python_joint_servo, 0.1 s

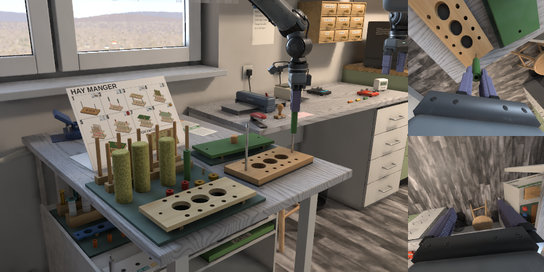R joints 64 73 -85 143 -84 -20 158, 254 -299 1043, 0 0 -100, 0 100 0, 94. L joints 79 42 -117 120 -64 -23 33, 319 194 946, 0 0 -100, 75 -66 0, 20. Torso joints 575. Base. Camera -559 1207 1253, 78 -55 -30, -58 -82 0
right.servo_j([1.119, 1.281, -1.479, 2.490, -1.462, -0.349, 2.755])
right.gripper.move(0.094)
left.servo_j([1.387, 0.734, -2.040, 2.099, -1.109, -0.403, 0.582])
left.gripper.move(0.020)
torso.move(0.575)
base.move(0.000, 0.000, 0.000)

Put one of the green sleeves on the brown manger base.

right.servo_j([1.119, 1.281, -1.479, 2.490, -1.461, -0.349, 2.754])
left.servo_j([1.316, 0.716, -2.057, 2.020, -1.038, -0.445, 0.511])
left.gripper.move(0.010)
